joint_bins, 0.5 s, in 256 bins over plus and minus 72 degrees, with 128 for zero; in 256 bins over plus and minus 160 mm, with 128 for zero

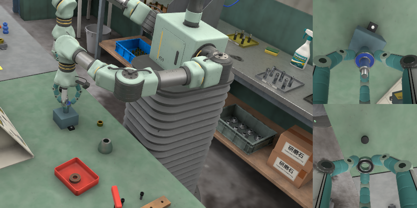R joints 119 55 -116 113 -106 99 -121, 442 -296 177, 0 0 -100, 81 -58 0, 26, tips 0 -20 146, 19 11 146, -18 10 146. L joints 85 0 -83 75 -136 117 95, 513 -74 99, 0 0 -100, 50 87 0, 37, tips 0 27 146, 24 -14 146, -22 -13 145. Torso joints 336. Base. Camera 942 969 874, -54 -64 -54, -82 55 18

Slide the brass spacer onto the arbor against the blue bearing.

128 128 128 128 128 128 128 20 128 128 129 128 128 128 128 128 128 139 130 131 133 134 137 127 22 128 122 126 119 133 125 135 132 126 128 128 128 128
